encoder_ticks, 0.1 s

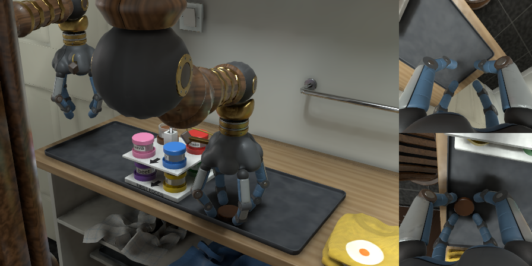R joints 0 -8 -10 86 -1 -78 52, 447 -160 22, 0 0 -100, 75 -67 0, 61, tips 0 -41 179, 40 0 179, 0 40 178, -41 0 179. L joints 5 2 8 90 0 -92 -18, 540 347 123, 0 0 -100, -100 9 0, 62, tips 0 41 179, 41 0 178, 0 -40 179, -40 0 178. Torso joints 763. Base. Camera -342 -539 571, 80 46 -39, 50 -86 1
2049,1955,1932,3026,2033,1161,2640,61,0,-41,179,40,0,179,0,40,178,-41,0,179,2110,2067,2136,3075,2045,1005,1842,62,0,41,179,41,0,178,0,-40,179,-40,0,178,763,0,0,2048

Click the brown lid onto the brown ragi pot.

2049,1955,1932,3025,2032,1165,2641,53,0,-38,179,39,0,179,0,39,178,-40,0,179,2110,2067,2136,3075,2045,1005,1842,62,0,41,179,40,0,178,0,-41,179,-40,0,178,763,0,0,2048
